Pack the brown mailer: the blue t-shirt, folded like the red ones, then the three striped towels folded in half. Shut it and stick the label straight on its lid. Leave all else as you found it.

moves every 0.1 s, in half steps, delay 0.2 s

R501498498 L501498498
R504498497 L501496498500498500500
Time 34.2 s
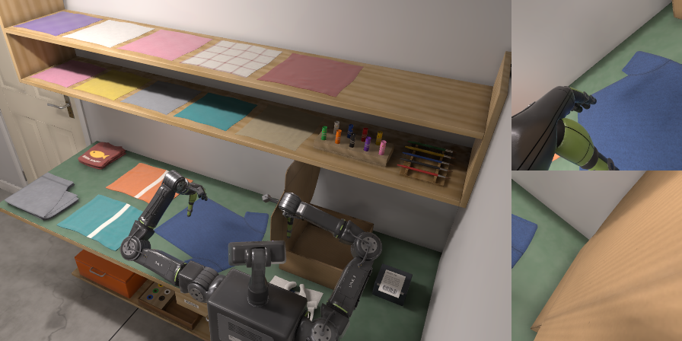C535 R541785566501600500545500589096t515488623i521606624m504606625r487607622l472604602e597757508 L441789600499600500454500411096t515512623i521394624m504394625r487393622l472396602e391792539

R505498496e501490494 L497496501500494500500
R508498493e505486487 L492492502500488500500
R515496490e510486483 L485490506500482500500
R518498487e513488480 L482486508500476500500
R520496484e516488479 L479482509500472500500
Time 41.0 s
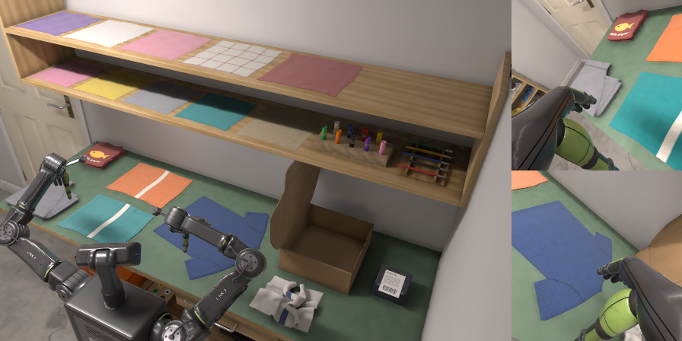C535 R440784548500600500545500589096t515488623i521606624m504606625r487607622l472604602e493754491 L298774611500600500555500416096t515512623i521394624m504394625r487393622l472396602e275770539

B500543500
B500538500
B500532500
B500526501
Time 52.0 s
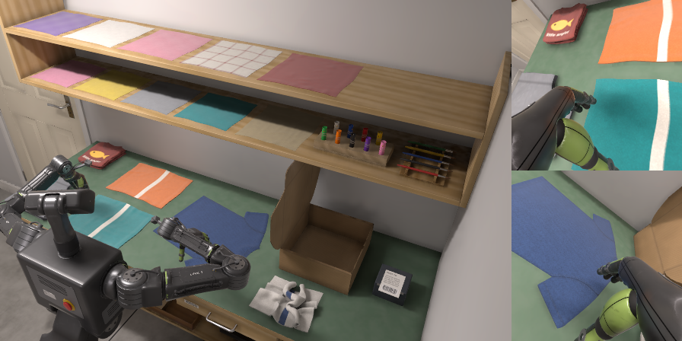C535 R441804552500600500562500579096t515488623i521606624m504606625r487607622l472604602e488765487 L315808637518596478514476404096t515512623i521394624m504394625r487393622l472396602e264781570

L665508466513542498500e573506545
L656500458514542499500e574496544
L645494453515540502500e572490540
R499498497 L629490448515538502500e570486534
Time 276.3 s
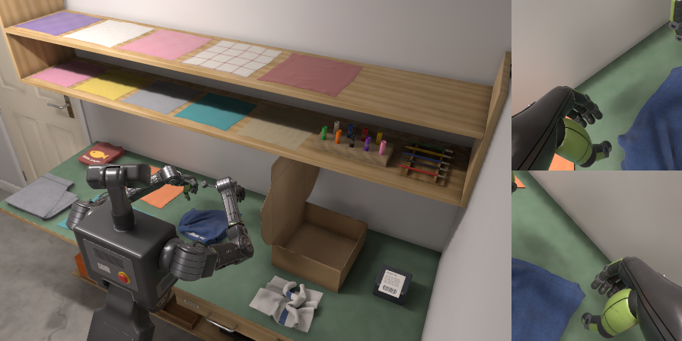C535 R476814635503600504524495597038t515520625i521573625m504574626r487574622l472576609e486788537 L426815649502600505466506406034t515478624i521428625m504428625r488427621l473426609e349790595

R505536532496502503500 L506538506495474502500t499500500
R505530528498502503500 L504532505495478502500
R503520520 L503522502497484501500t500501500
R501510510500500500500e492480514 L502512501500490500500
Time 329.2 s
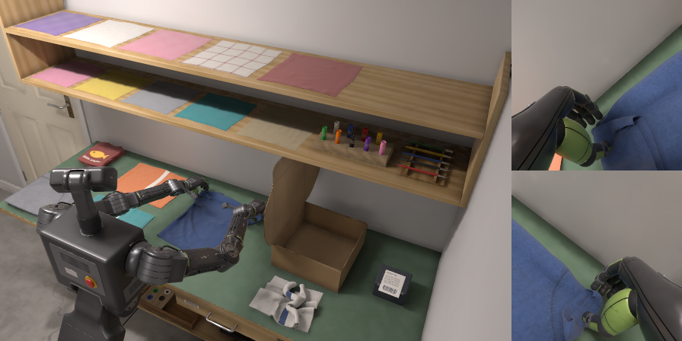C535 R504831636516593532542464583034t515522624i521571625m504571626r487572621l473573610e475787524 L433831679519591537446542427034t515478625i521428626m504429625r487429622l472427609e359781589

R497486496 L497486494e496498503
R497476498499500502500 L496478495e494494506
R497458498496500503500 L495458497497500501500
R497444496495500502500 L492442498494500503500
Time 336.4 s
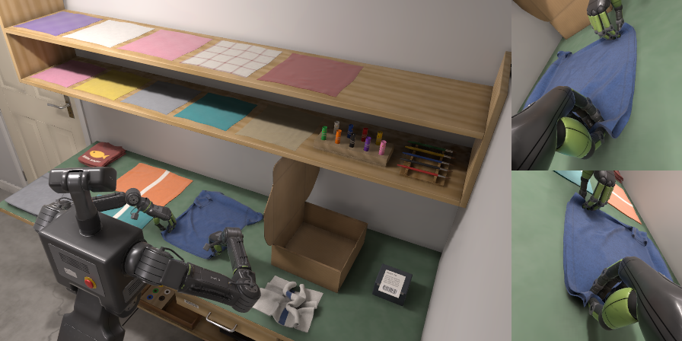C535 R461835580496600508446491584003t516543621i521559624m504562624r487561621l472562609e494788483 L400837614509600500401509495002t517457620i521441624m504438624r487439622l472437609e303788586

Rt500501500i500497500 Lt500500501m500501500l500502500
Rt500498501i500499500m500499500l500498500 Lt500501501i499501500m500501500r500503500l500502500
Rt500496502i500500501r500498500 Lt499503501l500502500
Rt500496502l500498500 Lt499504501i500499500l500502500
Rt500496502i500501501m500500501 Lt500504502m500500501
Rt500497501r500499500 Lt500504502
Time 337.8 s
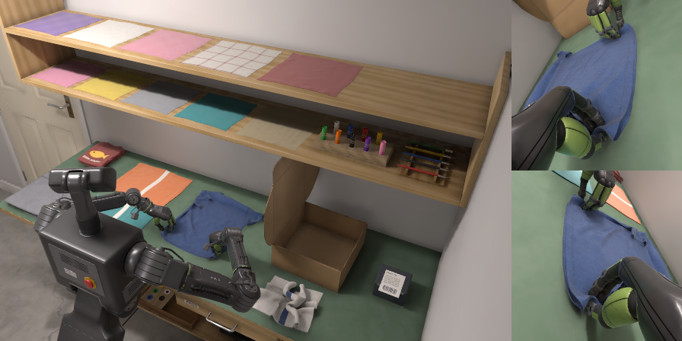C535 R461835580496600508446491584006t516538624i521558625m504560625r487555622l472557609e494788483 L400837614509600500401509495007t515463624i521441625m505440625r487444622l472443609e303788586

Rt501509497i500496499m500497499l500499500 Lt501489496i500507498m500504499
Rt501511496i500494498m500496498 Lt501485494i500509497m500505498
Rt501511496 Lr500501500
R500500496t501511496i499494498m500496499 L499496497t501490496l500501500
hold
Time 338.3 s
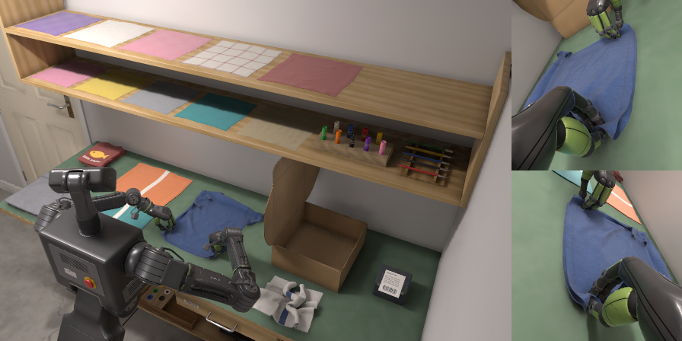C535 R461835580496600508446491584001t516542622i521557624m504558624r487554622l472556609e494788483 L400837614509600500401509495000t516458622i521444624m505443624r487446622l472444609e303788586

Ri499493498
Rt501511496l500499500
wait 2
R500496496i500492497m501496498r500499500 L499494497t501490496
R499492493t501512495 L496488495
R499486490 L491482491
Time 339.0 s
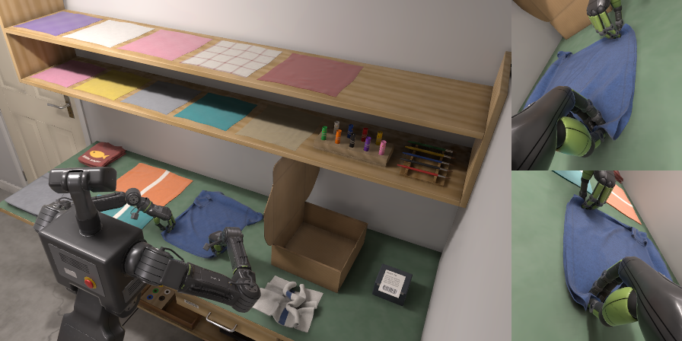C535 R461835580495600508446491584000t515542623i521557625m504558625r487554622l472555609e494787483 L400836614509600500401509495000t516458622i521444624m505443624r487446622l472445609e303788586

R496482486m500496499 L488480484
R492486482 L485486478
R489492478 L482494474
R488498473 L482498471
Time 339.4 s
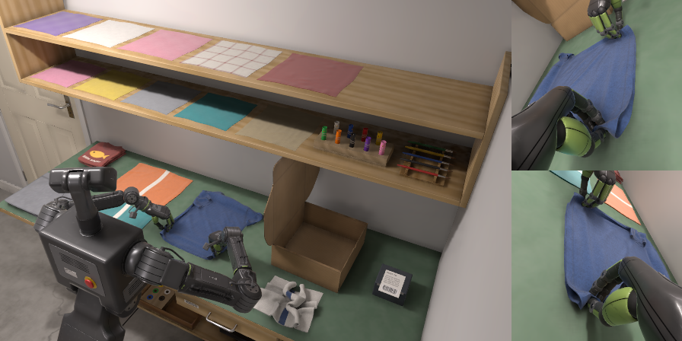C535 R461833578496600508446491584000t515542623i521557625m504557625r487553622l472555609e495786481 L398833611509600500401509494000t516458622i521444624m505443624r487446622l472445609e299787585

R486498472 L483498468
R485498469 L481498464
R483498465 L479498463
R482498463 L478496461
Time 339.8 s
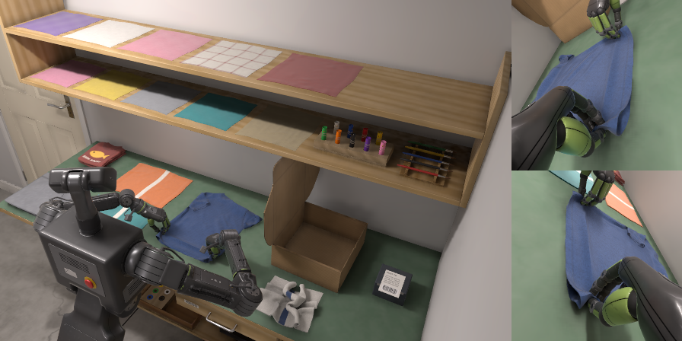C535 R458832572496600508446491584000t515543622i521557625m504557625r487553622l472555609e496785476 L395833605509600500401509494000t516458622i521444624m505443624r487446622l472445609e294786583

R478498461 L478498458
R480496462 L478498461
R483498465 L480498466
R489498475 L487498474
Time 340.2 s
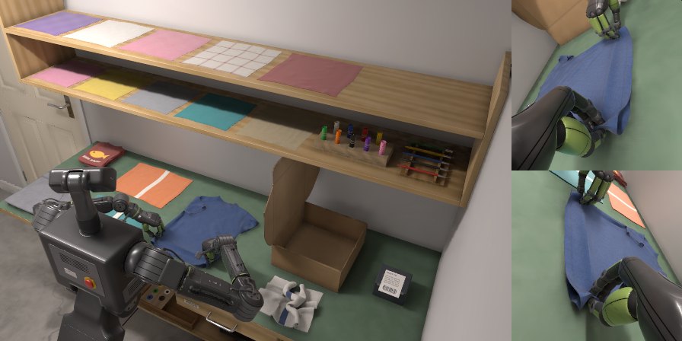C535 R454833564496600508446491584000t515543622i521557625m504557625r487553622l472555609e497783469 L390833597509600500401509495000t516458622i521444624m505443624r487446622l472445609e289785580

R491498483 L491498483
R496498491
hold
hold
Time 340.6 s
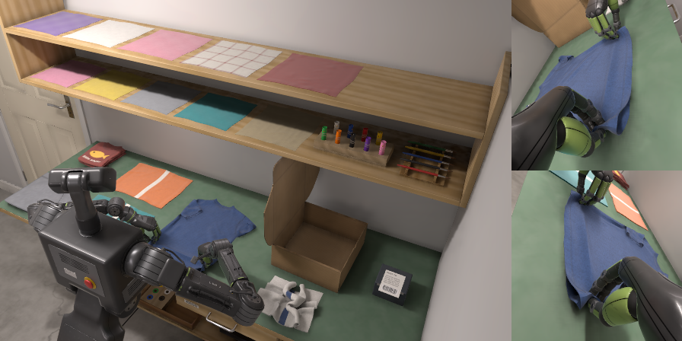C535 R452832559496600508446491584000t515543622i521557625m504557625r487553622l472555609e497782466 L388833592509600500401509495000t516458622i521444624m505443624r487446622l472445609e286784578

hold
R499498497 L499498497
R503498495 L505498496 B500501502
R510498487500502500500 L513498493500502500500 B500503506
R517498482500504500500 L521498491500504500500 B501505510
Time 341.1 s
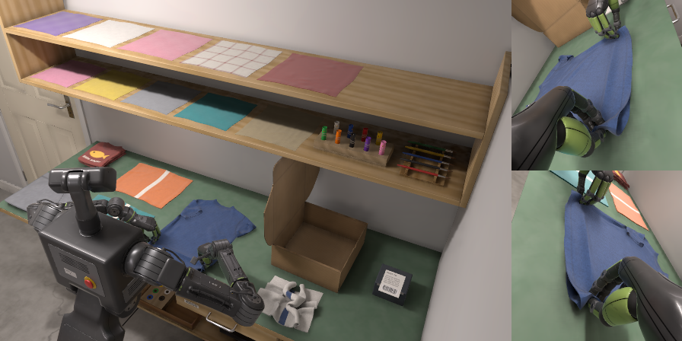C535 R452832559495600508446491583000t515543622i521557625m504557625r487553622l472555609e497782466 L388833592508600500401508494000t516458622i521444624m505443624r487446622l472445609e286784578

R522498478500506500500 L526498490501506498500 B501507513
R526498473500508500500 L535498487501508498500 B500508516
R529498468498508499500 L538498485500508500500 B500509519
R533496466500508500500 L542496482500508500500 B501510521
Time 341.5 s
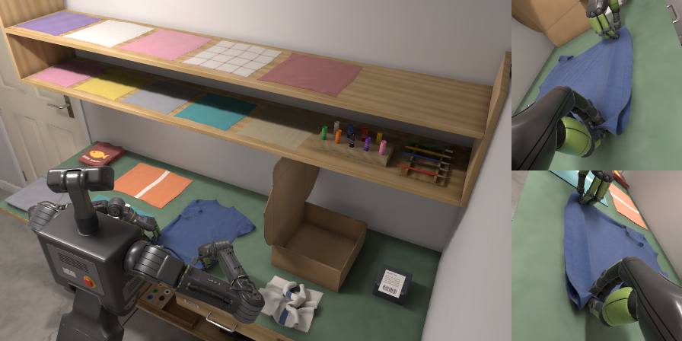C535 R452833559495600508446491584000t515543622i521557625m504557625r487553622l472555609e497777466 L388833592509600500401509495000t516458622i521444624m505443624r487446622l472445609e286788578

R534498464500508500500 L544498483500508500500 B501510521
R534498464500508500500 L545498484501508498500 B501510521
R532498467500508500500 L544498483501508498500 B501510520
R531498469500506500500 L538496485500506500500 B500509519
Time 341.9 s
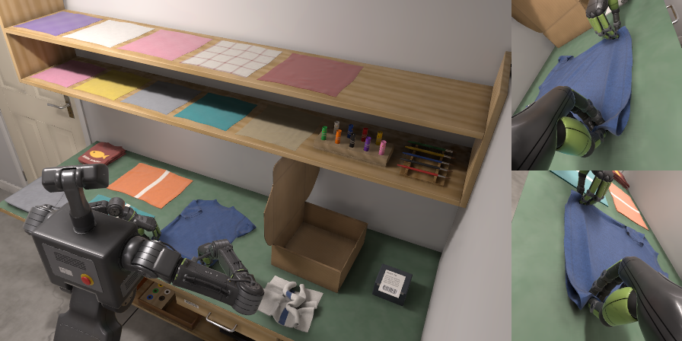C535 R452832559495600507446491584000t515543622i521557625m504557625r487553622l472555609e497768468 L388833592509600500401509495000t516458622i521444624m505443624r487446622l472445609e287792578

R524498472500506500500 L530496487500506500500 B500508516
R519498478 L525498489 B500506513
R513498484498504499500 L518498492500504500500 B501504509
R509498491 B500503505
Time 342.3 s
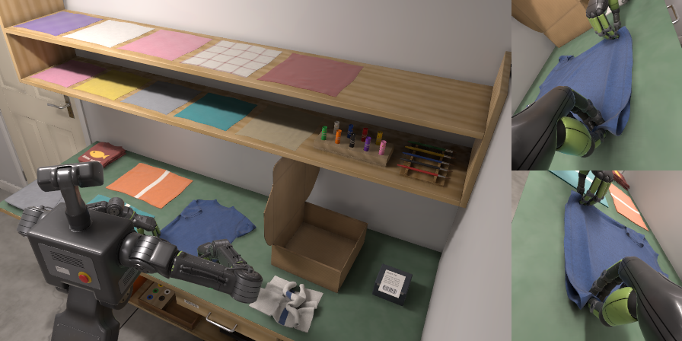C535 R451832559495600508445491583000t515543622i521557625m504557625r487553622l472555609e496759471 L387833592509600500401509494000t516458622i521444624m505443624r487446622l472445609e286794577

L503498499
hold
hold
hold
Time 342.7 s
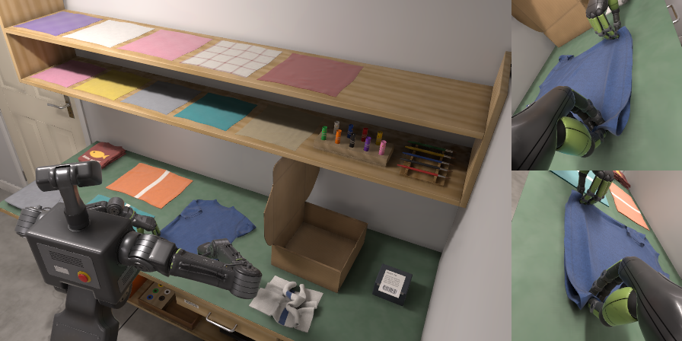C535 R452833559496600507446492584000t515543622i521557625m504557625r487553622l472555609e496758472 L387833592509600500401509495000t516458622i521444624m505443624r487446622l472445609e286795578

hold
hold
R499500497t502510497i499493498m500497499r500501500l500501500
R503502495t501500499i500500499m500503499r500507500l499506501
R506502494t500487501i500508500m500509500r500511500l500512501
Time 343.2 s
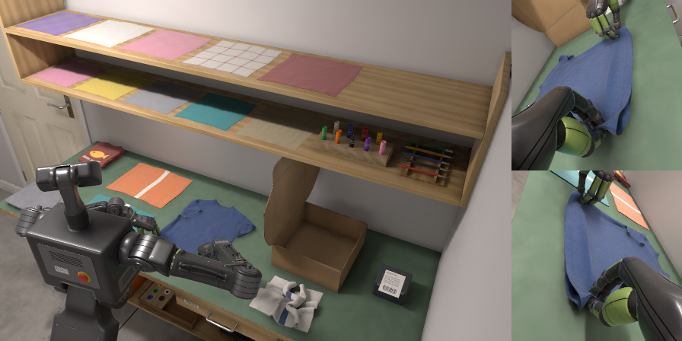C535 R452833559496600507446492584000t515543623i521557625m504557625r487553622l472555609e496758472 L387833592509600500401509495000t516458622i521444624m505443624r487446622l472445609e286795578

R505502496t500482501i500512500m500512500r501514500l500514500
R503502495t500482502i500511501
R503502495t500490501r500507500l501506499
R505502496t500497500m500501500
